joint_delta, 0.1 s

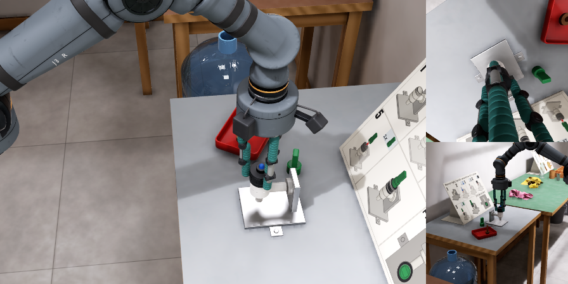R joints -14 5 52 82 -14 53 162, 646 110 109, 0 0 -100, -23 97 0, 41. Torso joints 835. Camera 485 -597 936, 7 69 -72, 99 -11 -1

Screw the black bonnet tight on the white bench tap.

R498502496509501489508493
